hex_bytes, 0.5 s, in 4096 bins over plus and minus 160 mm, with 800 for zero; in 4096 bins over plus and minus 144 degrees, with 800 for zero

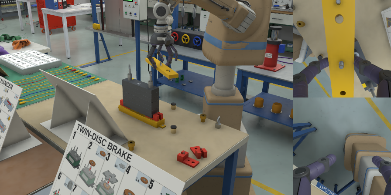R 116 564 1874, 0 100 0, 100 0 -5, 64, tips 0 -19 146, 0 62 147. L 57 424 1313, 0 100 -1, -93 -1 -36, 37, tips 0 26 146, 0 -28 147. Base. Camera 1510, 0 40 91, 100 1 0

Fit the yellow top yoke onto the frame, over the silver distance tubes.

8117F98088008008007D7800800800800800800402ACB7BB8048066DED30800800800800800800800800800
